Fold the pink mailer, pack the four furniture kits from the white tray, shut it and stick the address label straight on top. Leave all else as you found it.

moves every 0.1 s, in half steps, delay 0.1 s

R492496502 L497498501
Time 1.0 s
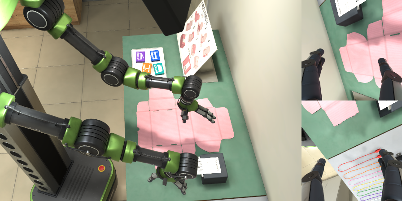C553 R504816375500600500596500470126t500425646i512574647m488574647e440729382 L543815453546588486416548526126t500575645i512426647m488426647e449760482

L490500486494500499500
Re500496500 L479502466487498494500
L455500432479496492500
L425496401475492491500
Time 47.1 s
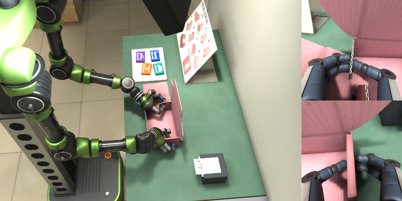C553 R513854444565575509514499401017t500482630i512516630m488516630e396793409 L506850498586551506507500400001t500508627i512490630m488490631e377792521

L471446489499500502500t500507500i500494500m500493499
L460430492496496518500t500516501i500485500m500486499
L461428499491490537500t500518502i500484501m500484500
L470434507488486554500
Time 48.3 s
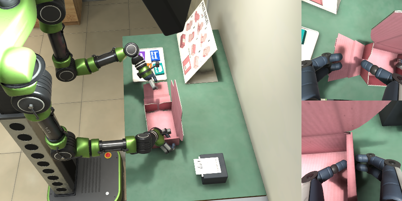C553 R513854444565575509514500401017t500482630i512516630m488516630e396793409 L493831524544588480521469407039t500528629i512472631m488472631e384793518

L493542602431516485500
L496554578436516481500
L499562551444514479500
L502562520455512481500
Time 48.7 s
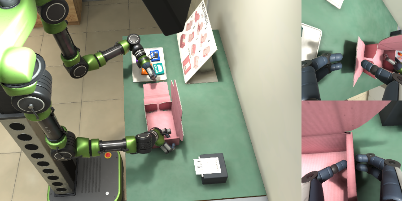C553 R513854444565576509514499401017t500482630i512516630m488516630e396793409 L493838534547573451510440421039t500529629i512472631m488472631e397793525

L503556502467510484500
L501538494
L501522494
L500508496497500501500
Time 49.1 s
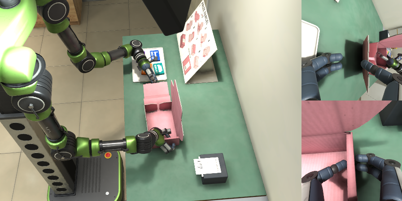C553 R513854444565576509514499401017t500482630i512516630m488516630e396793409 L493845534550561439502428430039t500529629i512472631m488472631e403791531

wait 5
L501500498
hold
hold
L501512494
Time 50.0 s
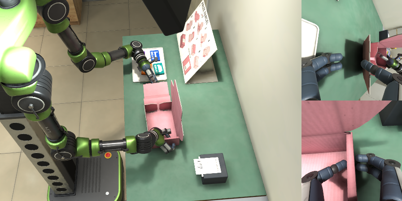C553 R513854444565576509514499401017t500482630i512516630m488516630e396793409 L493845534549561438503428430039t500529629i512472631m488472631e403791531

L505518489
L506508480
L505486470
L505462454498500499500
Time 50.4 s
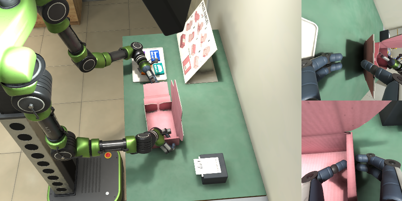C553 R513854444565576509514499401017t500482630i512516630m488516630e396793409 L494847533550561438503428431039t500528629i512472631m488472631e403791530

L507452436498502499500t500501501
L509452421497502498500
L510456412497502498500
L511462410495502497500t500501501
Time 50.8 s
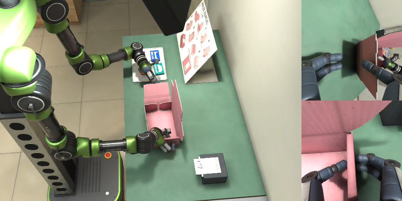C553 R513854444565576509514500401017t500482630i512516630m488516630e397793409 L495840523549560437502427432040t500529629i512472631m488472631e398793525

L512470409495502497500
L512482406495502497500
L513490407495504497500
L510496419497510498500
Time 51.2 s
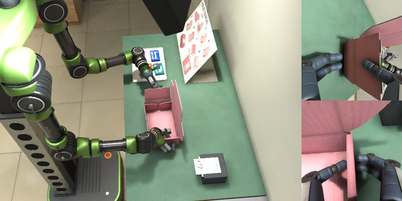C553 R513854444565576509514499401017t500482630i512516630m488516630e396793409 L497835509549558435500425433041t500530630i512472631m488472631e394793522

L511496434499516497500
L512502444501522498500
L510510450503524499500t500500499
L507520462508522503500t500501500
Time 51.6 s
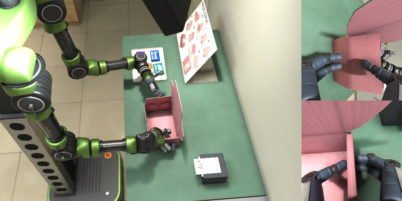C553 R513854443565576509514500401017t500482630i512516630m488516630e397793409 L499835498544557431493425434039t500528629i512472631m488472631e398793522

L506526475515516507500
L502530485524512510500
L499534490534508514500t500502501
L492534495540502515500t500501501
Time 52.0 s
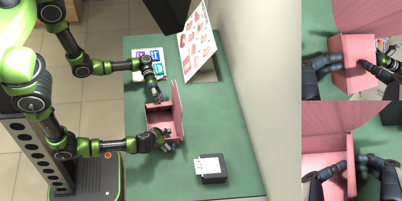C553 R513854444565576509514500401017t500482630i512516630m488516630e397793409 L499840494535566433490432427041t500530630i512472631m488472631e402792523

L488534497546496517500
L488530497552490516500t500499500
L494526494556486512500
L500524493560484509500t500498500
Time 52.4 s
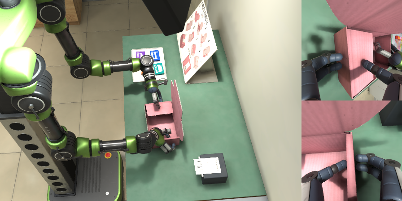C553 R513854443565576509514499401017t500482630i512516630m488516630e397793409 L498845494530582451497450414042t500531630i512472631m488472631e398793521

L503524495563482509500t500498500
L507526497564482507500
L506530499561482508500
L506532499555484506500
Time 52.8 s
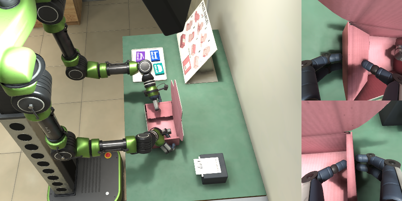C553 R513854443565576509514499401017t500482630i512516630m488516630e397793409 L498849494529595485507482402041t500530630i512472631m488472631e395793519

L504530500547486504500
L504524500534490502500t500499500
hold
Lt500499500
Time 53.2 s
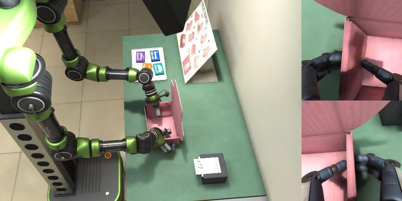C553 R513854443565576509514499401017t500482630i512516630m488516630e397793409 L499853494526596510515507401040t500529630i512472631m488472631e397793518

hold
hold
hold
L497502501503500502500i500505500m500505500
L497504501506498501500
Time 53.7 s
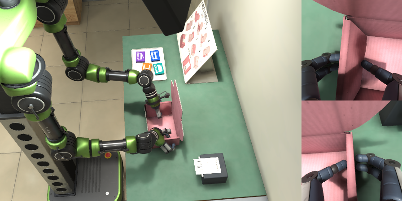C553 R513854443565576509514499401017t500482630i512516630m488516630e397793409 L499854494526596512515509402040t500529629i512472631m488472631e397793518

L496506502509498501500i500505500m500505500
L498508503i500505500m500505500
L497508508i500505500m500505500
L497508508497500501500i500505500m500505500
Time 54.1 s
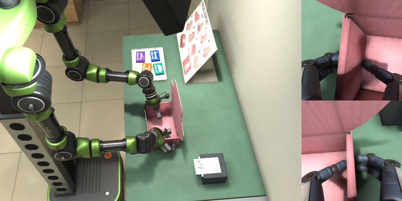C553 R513854443565576509514499401017t500482630i512516630m488516630e397793409 L498855495526595516516512402033t500529629i512479631m488478631e397793518

L498508511485504498500i500499500m500505500
L498508511473508497500i500498500m500505500
L498506511461512495500m500505500
L499504509454514495500m500505500
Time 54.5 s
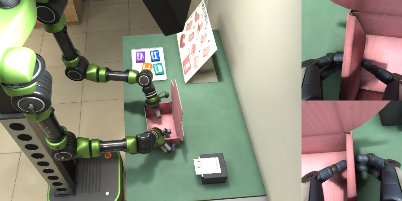C553 R513854443565576509514499401017t500482630i512516630m488516630e397793409 L498856496527596507514504401030t500529630i512479631m488484631e396793519

L499502509450514493500m500505500
L499502509450514493500m500505500
L499502509450514493500t500495498i500503499m500502499
L499500509450514493500t500487494i500508497m500505496
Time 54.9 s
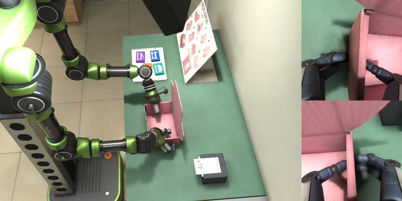C553 R513854443565576509514499401017t500482630i512516630m488516630e397793409 L498856496529594480506477403030t500531631i512479631m488489631e397793520

L499500509455512493500t500480489i500512494m500509493
L500498507464510494500t500479488i500511495m500511494
L500500507474506496500t500479488
Lt500481489m500510497
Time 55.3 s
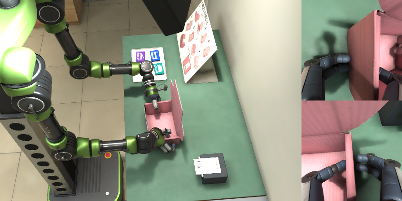C553 R513854443565576509514499401017t500482630i512516630m488516630e397793409 L498856497530586458499456410020t500526629i512490626m488490627e400792522

Lt500485492
Lt500485493i500504499m500512497
hold
hold
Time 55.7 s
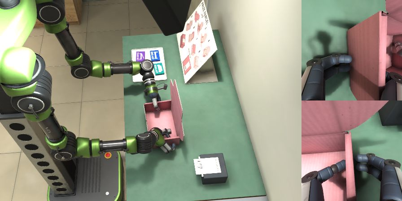C553 R513854443565576509514499401017t500482630i512516630m488516630e397793409 L498856497530584455498454411012t500521627i512492625m488491628e401792522

L503504499
L500500500500500500500
hold
hold
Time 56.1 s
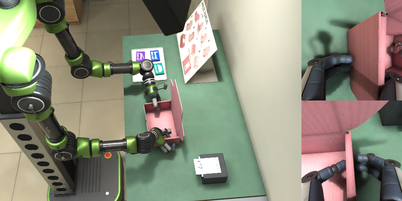C553 R514854443565576509514499401017t500482630i512516630m488516630e397793409 L498856497530585457499455411010t500520627i512493625m488491629e400792522

hold
L500500500500500500500t500489493i500503498m500512494
hold
hold
Lt500486493i500506498m500514494
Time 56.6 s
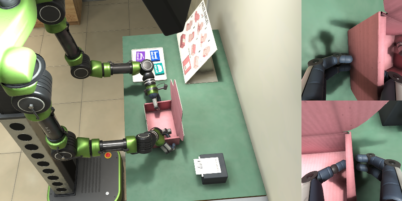C553 R514854443565576509514499401017t500482630i512516630m488516630e397793409 L498856498529586458499456410010t500520628i512493625m488492630e400792522

Lt500490495i500504498m500510496
L501502498503498499500t500497499i500501500m500503499
L502504497514496500500t500501499i500499499m500499499
L501502494527492503500t500502499i500497499m500497499
L501500494539488505500t500503499i500497500m500497500
L501498494546486505500
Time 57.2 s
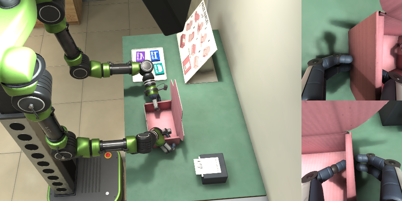C553 R514855444565576509514499401017t500482630i512516630m488516630e397793409 L498856497530589466501464407013t500521628i512492625m488491629e398793521

R498510499 L501496494549486505500t500500501i500496501m500496500
L501496494547486504500t500497501i500494502m500495501
L499496494542488505500i500494502m500493500
L500498496528492504500i500495503m500494501
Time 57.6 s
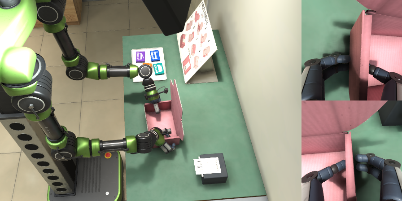C553 R514854444565576508513499401017t500482630i512516630m488516630e397793409 L498856497528596493510490401018t500521628i512487626m488486630e395793519

Lt500500501i500496503
Li500496503
hold
Lm500499500
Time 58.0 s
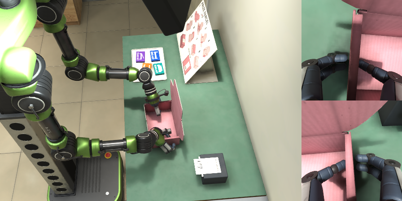C553 R514854444565576508513499401017t500482630i512516630m488516630e397793409 L498856497527596503512500401023t500521629i512481630m488481630e396793519

Rt500499500i500501501m500501501 Lt500501500i500498500m500498500
R498506499t500496500i500504501m500504501 L498494499i500499500
R498498499i500504500 L498486499m500499500
R489488498500500504500m500503500 L497472501501498498500
R475476494498500518500 L499454502
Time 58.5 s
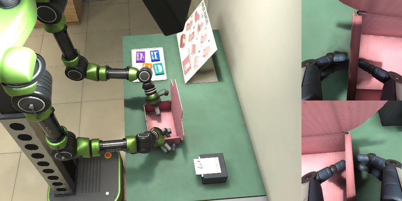C553 R514854443565576508514499401023t500479630i512519631m488520631e396793409 L498855497527596503512500401025t500522629i512480630m488479630e395793519

R465460492497500536500i500501500 L496440502500498496500
R459444493495500546500 L496428502501498494500
R466430498493500552500 L499424497
R474418505492500551500 L506424487
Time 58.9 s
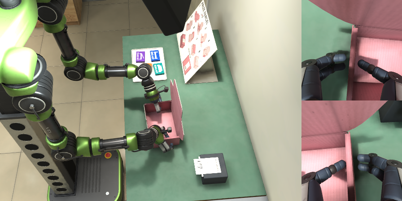C553 R508848443550586507514500401025t500478630i512520630m488520631e398793410 L498846497529595504513500401025t500522629i512480630m488479630e393793519

R484426518493500541500 L509442475501500498500
R490448534 L510468466
R495478539 L506496468
R496502528 L501514479
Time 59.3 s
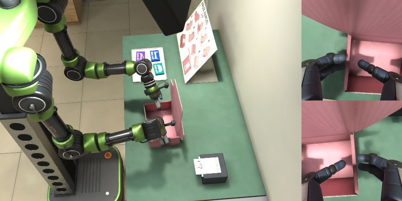C553 R506838446532595504514500401025t500478630i512520630m488520631e406793411 L500837494530595504513500401025t500522629i512480630m488479630e395793519

R496516514 L497524489
R498522503 L498526496
R497520501 L498522499
Lm500500502
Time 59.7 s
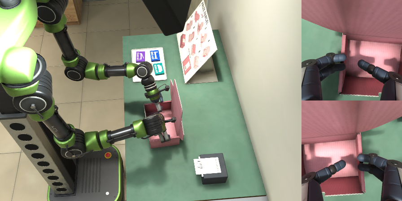C553 R505839448531595504514500401025t500478630i512520630m488520629e406792412 L500840492531595505513500401025t500522629i512480630m488480628e395793519

R497508501 L497510501
R497494501m500501504 L496494500m500499504
R498472492 L495472508m500499505
R499446478m500501504 L491442525497500501500m500499505
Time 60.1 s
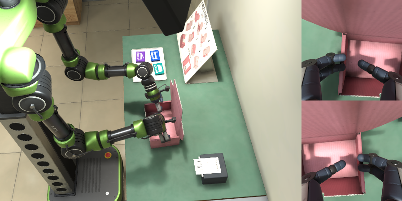C553 R505839448530595504514499401025t500478630i512520630m488520629e407793412 L500840492530595505513501401025t500522629i512480630m488480629e395793519

R503428457501500491500 L481426549496500507500
R504424437502500482500m500500499 L463428571498500515500m500500499
R505440428502500478500 L452446581498500518500m500501498
R507458429504500479500 L448466576498500518500
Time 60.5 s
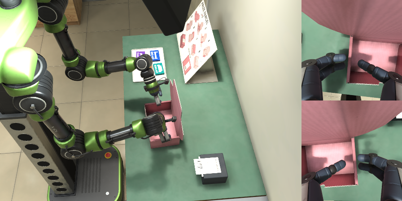C553 R506829442535593504514499401025t500478630i512520630m488521631e404793410 L497829500526596503513500401025t500522629i512480630m488479632e395793519

R506476445503500483500 L457482558499500513500
R504488467 L474492534
hold
hold
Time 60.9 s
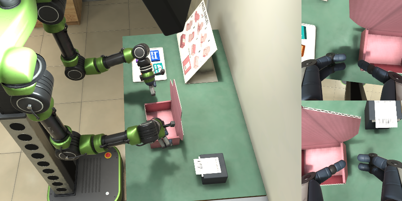C553 R507825433543590506514500401025t500478630i512520630m488521631e401793409 L491826508520598502513500401025t500522629i512480630m488480631e394793520

hold
L497498501
Lt500500501i500499501m500499500
Lt500508508i500492508m500492507
Lt500525516i500475516m500475515
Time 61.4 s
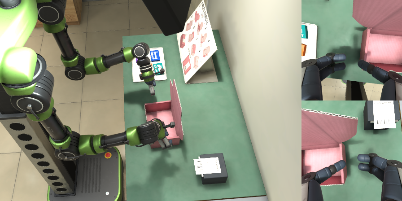C553 R508825433544590506514500401025t500478630i512520630m488521631e401793409 L490826509519598502513500401029t500524632i512478633m488478633e394793520

Lt500542516i500463516m500463516
Lt500542508i500460508m500460509
hold
Lt500513498i500483498m500484498
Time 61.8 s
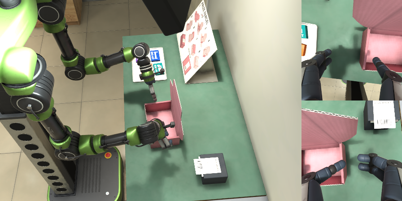C553 R508825433544590506514500401025t500478630i512520630m488521631e401793409 L490826509519598502513500401120t500570647i512434648m488433648e394793520

hold
Lt500502499m500496499
hold
Rt500492507i500507507m500507507
Rt500475516i500525516m500524516
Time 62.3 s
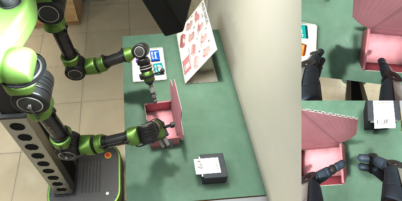C553 R508825433544590506514500401026t500478630i512521631m488521631e401793409 L490826509519598502513500401126t500575645i512426647m488426647e394793520

Rt500457516i500537516m500537516
Rt500458508i500540508m500540508
hold
Rt500487498i500516499m500517498
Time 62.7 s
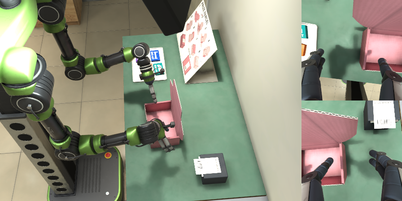C553 R508825433544590506514500401113t500433647i512562648m488563649e401793409 L490826509519598502513500401126t500575645i512426647m488426647e394793520

Ri500509499
Rm500504499
Rt500505500i500495500m500495500 L499500506t500495500i500505500m500505500
Rt500512500i500488500m500488500 L498500534t500488500i500512500m500512500
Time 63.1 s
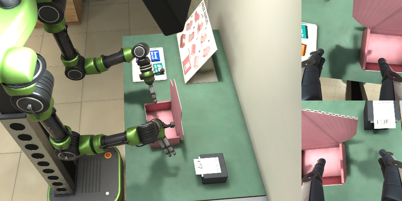C553 R508825433544590506514500401126t500425646i512574647m488574647e401793409 L490826509519598502513500401126t500575645i512426647m488426647e394793520

Rm500489500 L498502572t500488500i500511500
Rt500510499i500491499m500490499 L498504612t500489499i500510499m500510499
Rt500510499i500490499m500489499 L498508643499502502500t500499500i500500499m500499500
Rt500511500i500489500m500489500 L499514660t500490501i500508501m500508501
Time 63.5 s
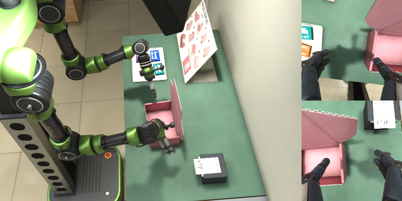C553 R508825433544590506514500401103t500439646i512560647m488559647e401793409 L490827520519598502513500401103t500560645i512440647m488440647e396793521

Rt500512500i500488500m500488500 L499518667501502503500t500496500i500504500m500504500
Rt500512500i500488500m500487500 L501524668i500505500m500503500
Rt500512500i500488500m500488500 L500526665t500499500i500501500
Rt500512500i500488500m500488500 L502530664502502501500t500487500i500509500m500509500
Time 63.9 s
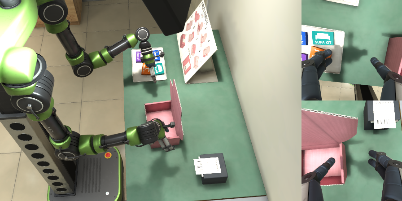C553 R508825433544590506514500401073t500454645i512545647m488544647e401793409 L491830547518598501512499401095t500556646i512445647m488443647e404792527

Rt500512500i500488500m500488500 L502532664t500500499i500501500m500502500
Rt500512500i500488500m500488500 L504534663501502503500t500496500i500504500m500504500
R498498499t500505500i500496500m500497500 L505536659502502504500t500507500i500496500m500497500
Rt500509498i500493499m500493499 L506538650501502506500m500498499
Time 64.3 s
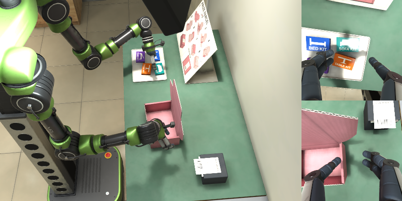C553 R508825433544590506514500401045t500468646i512531647m488530647e401793409 L492836573517598501511499401086t500551646i512449647m488448647e413788539

Rt500504500i500496500m500496500 L504540632
Rt500504500i500495500m500496500 L503536608501500506500
Rt500509498i500493499m500493499 L502528579m500499500
Rt500519494i500485496m500485496 L501516548
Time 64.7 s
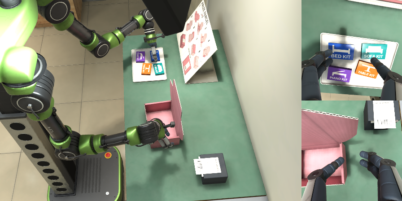C553 R508825433544590506514500401035t500474645i512526647m488526646e401793409 L493842594515599501510499401093t500556646i512445647m488446646e422781552

Rt500498500i500500501m500500501
Rt500492502i500504501
Rm500507502
hold
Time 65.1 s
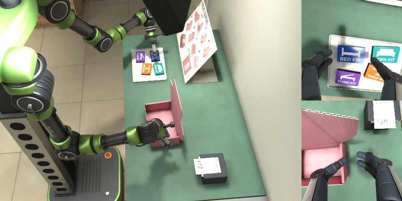C553 R508825433544590506514500401030t500476644i512523646m488523647e401793409 L493844598514599501510500401094t500556646i512445647m488445647e423780554

Rt500499501
Rm500501500
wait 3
R498500496 L498514499
L498532499
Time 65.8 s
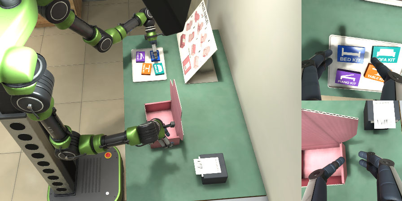C553 R508825433544590506514500401033t500474646i512525646m488525647e401793409 L493844598514599501510500401094t500556646i512445647m488445647e423780554

L497546501
L498548499
R498498499 L498540499
L498530499
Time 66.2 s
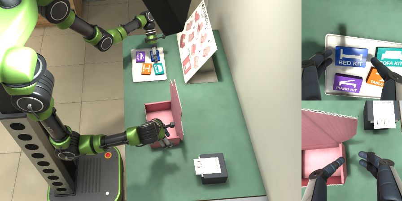C553 R508825433544590506514500401033t500474646i512525646m488525647e401793409 L493852598514599501510500401094t500556646i512445647m488445647e424779555

hold
L497508498
hold
hold
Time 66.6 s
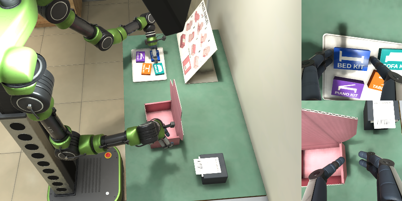C553 R507825433544590506514500401033t500474646i512525646m488525647e401793409 L493854598514599502510500401094t500556646i512445647m488445646e424778555

hold
Lt500497500i500503500m500505501
Lt500489500i500511500m500511501
Lt500497500i500502500m500504500
Lt500493500i500505500m500509500
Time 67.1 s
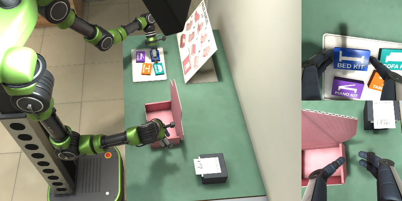C553 R508825433544590506514500401033t500474646i512525646m488525647e401793409 L493854599514599502510501401085t500551646i512450647m488446646e424779555

L498502496t500489500i500509500m500513501
Lt500488500i500510500m500513501
L498498496t500487499i500514499m500514500
L498482496
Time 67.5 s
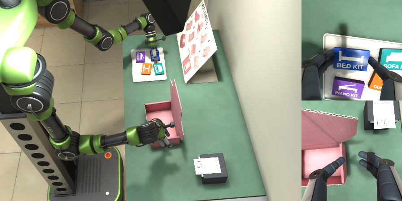C553 R508825433544590506514500401033t500474646i512525646m488525647e401793409 L493854599514599502510501401081t500548646i512450647m488449646e424779555

L497462493i500514499m500513500
L498438485t500487499i500513500
L494422464499500497500t500486499m500511500
L492418410500498496500
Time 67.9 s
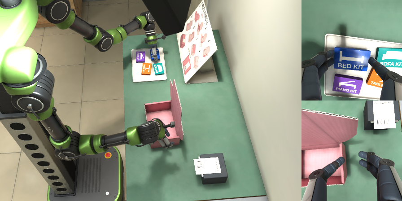C553 R508825433544590506514500401033t500474646i512525646m488525647e401793409 L493848598514599502510500401080t500548645i512452646m488451646e422780553

L488422361500498493500
L486436326
L483452315500498496500
L484464313
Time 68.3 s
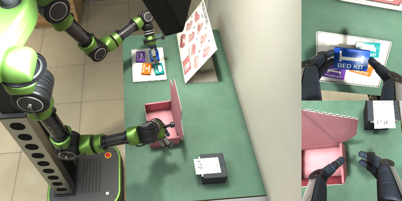C553 R507825433544590506514500401033t500474646i512525646m488525647e401793409 L492836577517599502511500401080t500548645i512451647m488451646e412789537

L486472312
L486476312
L488482311499498497500
L491486310
